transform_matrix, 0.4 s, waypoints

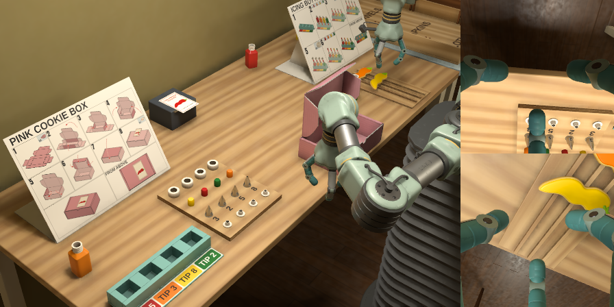R 514 -325 138, -1 -1 -100, 2 -100 1, 61, tips 0 -38 146, 33 19 146, -34 20 147. L 279 410 140, 0 0 -100, -59 81 0, 59, tips 0 38 139, 32 -19 139, -32 -19 139. Base. Camera -294 1496 1123, 52 -62 -59, -77 -64 1
right matrix: 1.000 0.021 -0.014 0.514 0.021 -1.000 -0.009 -0.325 -0.014 0.008 -1.000 0.138; gripper: 0.061; thumb: 0.000 -0.038 0.146; index: 0.033 0.019 0.146; middle: -0.034 0.020 0.147
left matrix: -0.811 -0.585 -0.003 0.279 -0.585 0.811 -0.001 0.410 0.003 0.000 -1.000 0.140; gripper: 0.059; thumb: 0.000 0.038 0.139; index: 0.032 -0.019 0.139; middle: -0.032 -0.019 0.139
base: 0.000 0.000 0.000

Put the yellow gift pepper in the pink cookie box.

right matrix: 0.908 -0.420 -0.004 0.563 -0.420 -0.908 -0.002 -0.393 -0.003 0.004 -1.000 0.095
left matrix: -0.811 -0.585 -0.003 0.279 -0.585 0.811 -0.001 0.410 0.003 0.001 -1.000 0.140; thumb: 0.000 0.037 0.139; index: 0.032 -0.018 0.139; middle: -0.033 -0.019 0.139
